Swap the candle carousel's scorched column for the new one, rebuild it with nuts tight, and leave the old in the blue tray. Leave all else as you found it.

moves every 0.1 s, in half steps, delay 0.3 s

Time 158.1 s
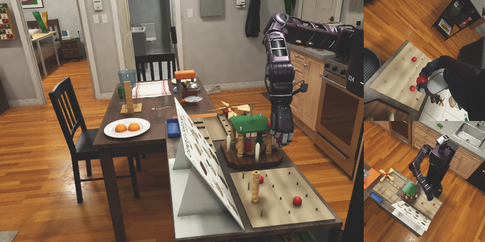C524 R572608448501594535493535406018t513523604i520553605m505555605r491536547l482535543e583533514

R503610501485510506500
R501596502487506505500e504632535
R503570503491504504500e507624538
R499548507e511584526
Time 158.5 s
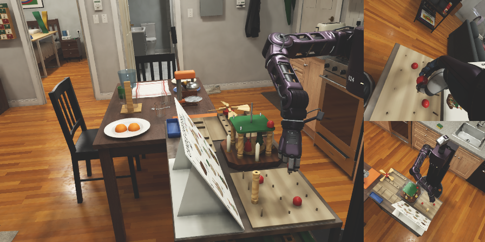C524 R577628441508597523469524408018t513523604i520553605m505555605r491536547l482535543e581550513

R499530503e509538505
R502524499e508530503
R502514499t500510498
hold
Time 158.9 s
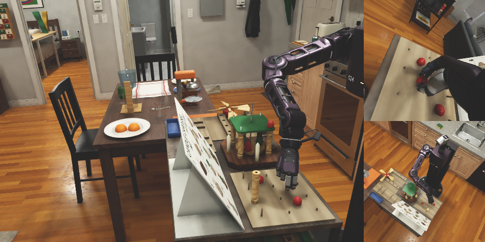C524 R577642441506598516466518408018t513523604i520553605m505555605r491536547l482535543e582570518

hold
hold
hold
Rt500505499i500498500m500497499
